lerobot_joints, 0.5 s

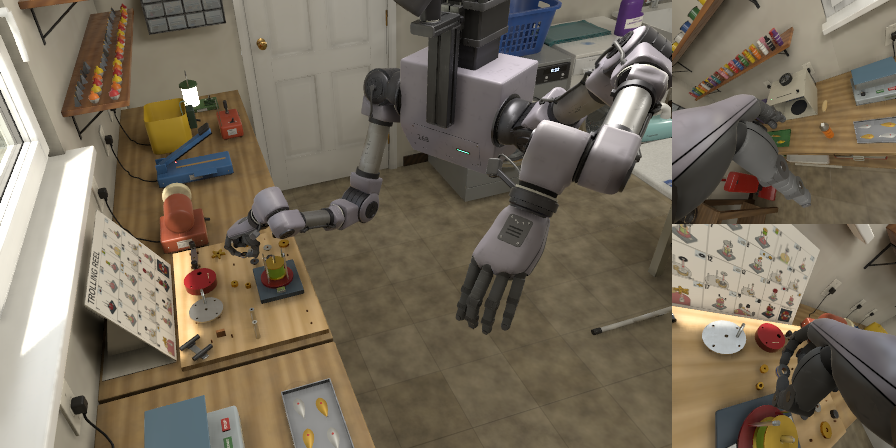R joints 17 1 97 -35 -97 60, 501 -374 156, 1 -2 -100, 35 -94 3, 8, tips 15 29 108, 22 59 110, 5 45 64, -12 42 57, -28 39 52. L joints -23 142 75 -27 43 166, 592 425 556, 0 0 -100, -100 0 0, 96, tips 15 12 123, 26 -105 124, 5 -106 125, -16 -106 122, -40 -102 103. Torso joints 675. Base. Camera 1147 696 1127, -56 -59 -59, -69 72 -7
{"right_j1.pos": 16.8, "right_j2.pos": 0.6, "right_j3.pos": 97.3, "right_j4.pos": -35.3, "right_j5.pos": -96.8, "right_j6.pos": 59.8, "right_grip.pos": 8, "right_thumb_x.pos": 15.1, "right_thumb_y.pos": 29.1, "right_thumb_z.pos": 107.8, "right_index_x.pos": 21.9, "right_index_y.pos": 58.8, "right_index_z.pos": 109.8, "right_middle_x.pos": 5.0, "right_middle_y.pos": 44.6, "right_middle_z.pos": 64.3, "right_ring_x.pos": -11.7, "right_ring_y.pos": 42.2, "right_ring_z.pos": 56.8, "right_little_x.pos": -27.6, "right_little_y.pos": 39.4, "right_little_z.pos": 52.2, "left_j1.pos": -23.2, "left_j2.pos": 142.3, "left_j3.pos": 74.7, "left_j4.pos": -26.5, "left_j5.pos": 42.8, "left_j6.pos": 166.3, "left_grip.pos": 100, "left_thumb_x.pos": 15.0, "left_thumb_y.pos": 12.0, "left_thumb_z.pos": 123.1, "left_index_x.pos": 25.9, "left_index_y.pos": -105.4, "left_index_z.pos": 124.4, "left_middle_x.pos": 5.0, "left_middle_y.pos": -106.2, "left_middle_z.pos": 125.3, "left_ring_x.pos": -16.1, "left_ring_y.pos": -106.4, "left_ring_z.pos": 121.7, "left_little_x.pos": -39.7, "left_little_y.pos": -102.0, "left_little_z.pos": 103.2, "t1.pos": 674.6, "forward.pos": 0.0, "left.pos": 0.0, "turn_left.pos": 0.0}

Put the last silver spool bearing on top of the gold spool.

{"right_j1.pos": 5.8, "right_j2.pos": 1.2, "right_j3.pos": 114.9, "right_j4.pos": -26.8, "right_j5.pos": -92.6, "right_j6.pos": 41.0, "right_grip.pos": 0, "right_thumb_x.pos": 16.4, "right_thumb_y.pos": 32.2, "right_thumb_z.pos": 106.6, "right_index_x.pos": 22.0, "right_index_y.pos": 54.9, "right_index_z.pos": 108.0, "right_middle_x.pos": 5.0, "right_middle_y.pos": 44.7, "right_middle_z.pos": 64.2, "right_ring_x.pos": -11.6, "right_ring_y.pos": 42.2, "right_ring_z.pos": 56.7, "right_little_x.pos": -27.3, "right_little_y.pos": 39.4, "right_little_z.pos": 52.1, "left_j1.pos": -23.2, "left_j2.pos": 142.3, "left_j3.pos": 74.8, "left_j4.pos": -26.6, "left_j5.pos": 42.8, "left_j6.pos": 166.3, "left_grip.pos": 100, "left_thumb_x.pos": 15.0, "left_thumb_y.pos": 11.9, "left_thumb_z.pos": 123.1, "left_index_x.pos": 25.9, "left_index_y.pos": -105.4, "left_index_z.pos": 124.4, "left_middle_x.pos": 5.0, "left_middle_y.pos": -106.2, "left_middle_z.pos": 125.3, "left_ring_x.pos": -16.1, "left_ring_y.pos": -106.3, "left_ring_z.pos": 121.7, "left_little_x.pos": -39.7, "left_little_y.pos": -102.0, "left_little_z.pos": 103.2, "t1.pos": 674.6, "forward.pos": 0.1, "left.pos": 0.1, "turn_left.pos": 0.0}
